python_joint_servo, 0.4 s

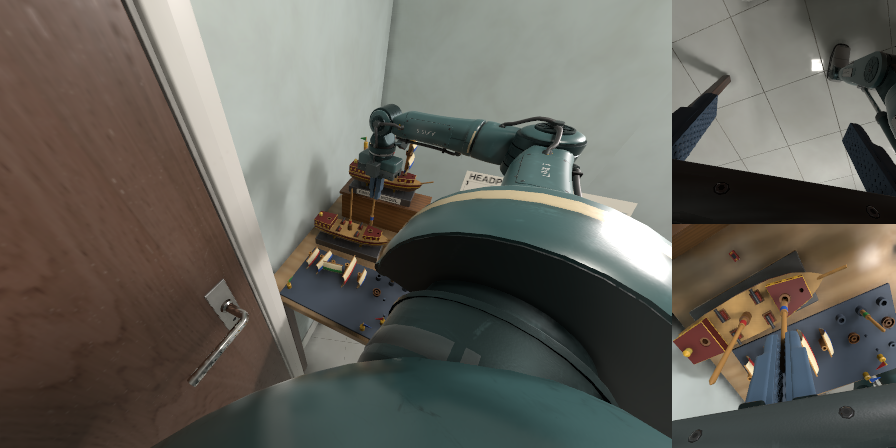R joints 57 91 -59 91 -89 88 -93, 364 -563 248, 1 0 -100, -100 -4 -1, 5. L joints 81 132 -135 136 51 -53 15, 76 426 76, -1 1 -100, -1 -100 -1, 110. Torso joints 486. Base. Head -49 41. Camera 85 -63 622, 49 -57 -66, -75 -66 0
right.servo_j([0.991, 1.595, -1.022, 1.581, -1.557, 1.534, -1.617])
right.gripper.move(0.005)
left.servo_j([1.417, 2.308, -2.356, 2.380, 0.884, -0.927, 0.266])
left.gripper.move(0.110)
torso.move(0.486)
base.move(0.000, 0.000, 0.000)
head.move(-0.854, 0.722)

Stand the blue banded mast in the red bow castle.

right.servo_j([0.975, 1.594, -1.035, 1.580, -1.558, 1.506, -1.617])
right.gripper.move(0.000)
